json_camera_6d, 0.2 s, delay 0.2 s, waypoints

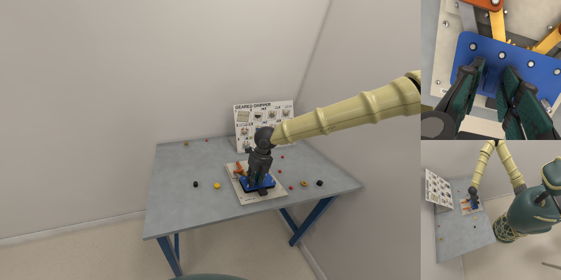R 204 183 646, -1 83 56, 98 -12 18, 28. Base. Camera 575, 0 -82 -57
{"arm": {"position": [0.204, 0.183, 0.646], "rotation": [-0.216, -0.553, 0.805, 0.976, -0.116, 0.182], "gripper": 0.028}, "base": [0.000, 0.000, 0.000]}

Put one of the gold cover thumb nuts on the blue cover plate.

{"arm": {"position": [0.204, 0.175, 0.640], "rotation": [-0.227, -0.554, 0.801, 0.974, -0.126, 0.189], "gripper": 0.038}, "base": [0.000, 0.000, 0.000]}
